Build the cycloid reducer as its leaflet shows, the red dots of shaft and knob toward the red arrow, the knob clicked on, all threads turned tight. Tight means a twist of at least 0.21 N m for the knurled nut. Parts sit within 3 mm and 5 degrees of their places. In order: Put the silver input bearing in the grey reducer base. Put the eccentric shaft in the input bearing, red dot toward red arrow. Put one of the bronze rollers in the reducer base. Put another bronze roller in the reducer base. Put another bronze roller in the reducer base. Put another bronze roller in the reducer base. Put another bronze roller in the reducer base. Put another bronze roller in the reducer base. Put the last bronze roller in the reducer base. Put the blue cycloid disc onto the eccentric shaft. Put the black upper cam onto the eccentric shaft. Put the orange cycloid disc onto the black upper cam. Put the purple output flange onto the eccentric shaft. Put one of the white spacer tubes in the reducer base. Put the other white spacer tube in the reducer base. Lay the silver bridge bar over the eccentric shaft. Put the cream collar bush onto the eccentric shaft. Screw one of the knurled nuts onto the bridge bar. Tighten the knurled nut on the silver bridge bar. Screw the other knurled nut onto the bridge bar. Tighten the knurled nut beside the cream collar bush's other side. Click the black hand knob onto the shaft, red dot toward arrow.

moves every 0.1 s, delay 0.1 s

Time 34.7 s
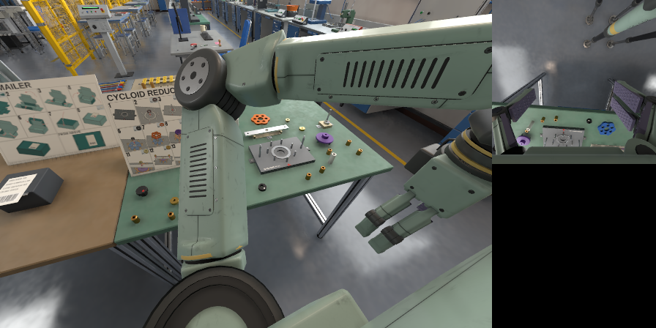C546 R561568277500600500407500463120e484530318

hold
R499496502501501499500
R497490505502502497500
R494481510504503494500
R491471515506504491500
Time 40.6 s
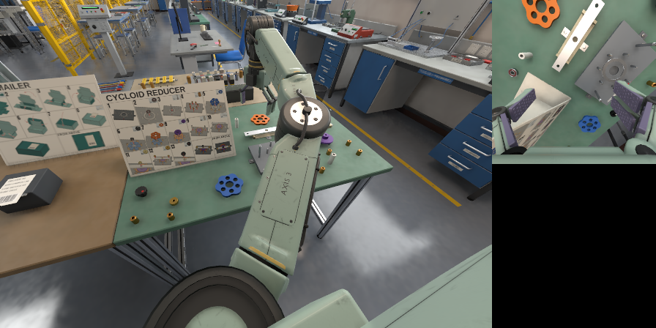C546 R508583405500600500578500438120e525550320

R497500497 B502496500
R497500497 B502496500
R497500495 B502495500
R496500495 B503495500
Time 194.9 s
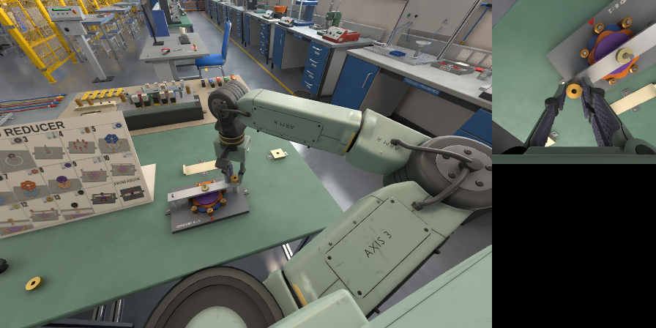C546 R489603333500600500409500542026e564546284

R500501500500557500500e500498499
R500501500500559500500e502503500
R500501500500558500500e500498499
R500501500500558500500e501500499
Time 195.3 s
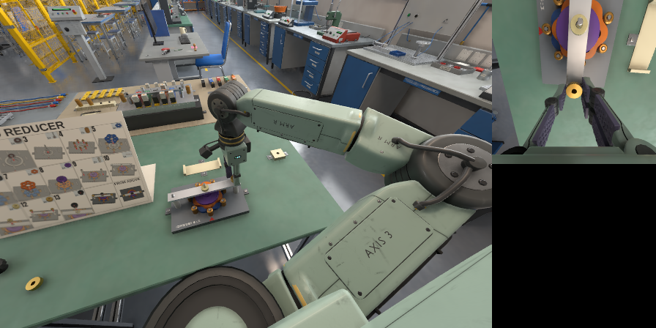C546 R489603333500600500476500597026e564546283

R501501500500558500500e501500499
R501501500500558500500e501502500
R501501500500558500500e500498498
R501501500500557500500e501501499
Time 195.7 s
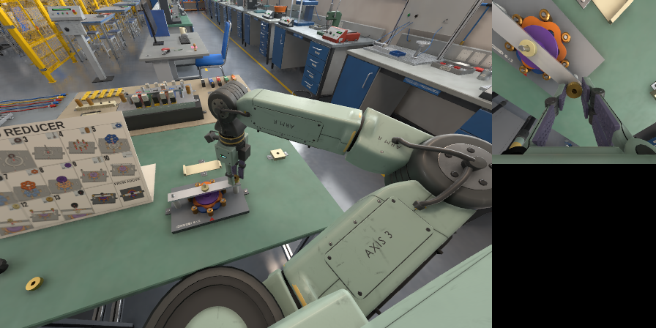C546 R489603333500600500560500580026e564545283

R501501500500558500500e501502500
R501501500500559500500e501501500
R501501500500558500500e501504501
R501501499500557500500e500500499
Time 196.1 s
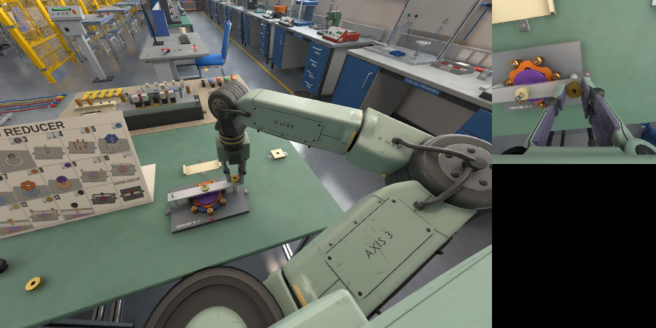C546 R489603333500600500600500505026e564545283

R501501499500557500500e501501499
R501501499500558500500e500499499
R501501499500557500500e501502500
R500501499500558500500e500497498
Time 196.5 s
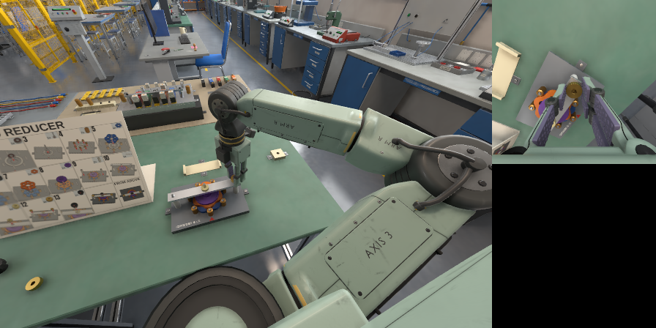C546 R489603333500600500568500426026e564545283

R500501499500558500500
R500501499500554501500e499493496
R500501499500533500500e502506502
R500501500500511500500
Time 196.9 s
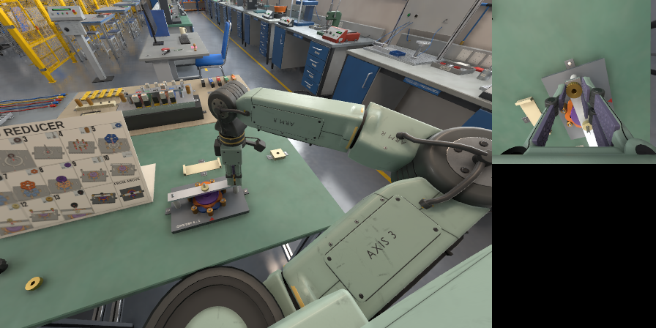C546 R489603333500600500488500401026e564542282

hold
hold
R500501500500500500510
R500500499500496500500
